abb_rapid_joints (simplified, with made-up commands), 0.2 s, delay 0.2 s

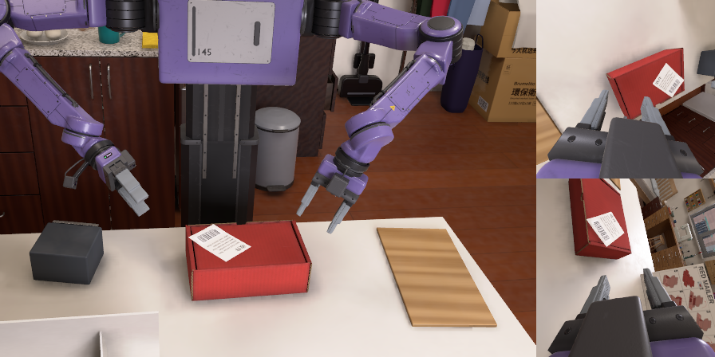R joints 98 86 37 131 -63 12 -128, 422 -202 155, 64 61 -47, 58 2 82, 61. L joints 96 49 68 96 -53 -66 32, 526 156 183, 2 -38 -93, -42 -84 34, 60. Torso joints 832. Base. Camera 1526 -122 873, -85 15 -51, 13 99 7
T_ROB_R: MoveAbsJ [98.0,86.1,36.6,130.6,-63.2,12.4,-128.0], v10, fine, tool0;
T_ROB_R: g_MoveTo 61.5;
T_ROB_L: MoveAbsJ [95.5,48.7,68.4,96.2,-52.9,-66.0,32.1], v10, fine, tool0;
T_ROB_L: g_MoveTo 59.8;
Set_torso [831.9];
Set_base [0.0,0.0,0.0];

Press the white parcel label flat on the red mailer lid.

T_ROB_R: MoveAbsJ [113.9,75.5,24.4,135.0,-20.3,26.1,-156.9], v400, fine, tool0;
T_ROB_R: g_MoveTo 67.7;
T_ROB_L: MoveAbsJ [95.3,46.8,67.7,96.5,-54.2,-68.7,25.6], v50, fine, tool0;
T_ROB_L: g_MoveTo 62.8;
Set_base [0.1,0.0,0.0];
